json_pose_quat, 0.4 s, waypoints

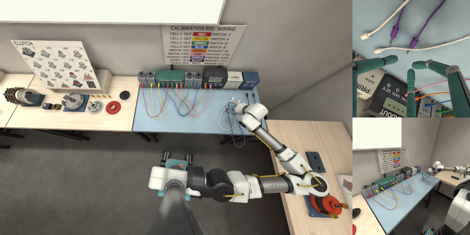R 576 -355 88, 51 14 -85, -26 97 0, 22, tips 0 -36 200, 8 4 200, -7 4 199. Base. Camera 117 -3 916, 36 5 -93, 13 -99 -1
{"arm": {"position": [0.576, -0.355, 0.088], "rotation": [0.273, -0.126, 0.953, 0.035], "gripper": 0.022, "thumb": [0.000, -0.036, 0.200], "index": [0.008, 0.004, 0.200], "middle": [-0.007, 0.004, 0.199]}, "base": [0.000, 0.000, 0.000]}

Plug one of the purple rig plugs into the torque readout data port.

{"arm": {"position": [0.576, -0.356, 0.065], "index": [0.007, 0.004, 0.200], "middle": [-0.008, 0.004, 0.199]}}
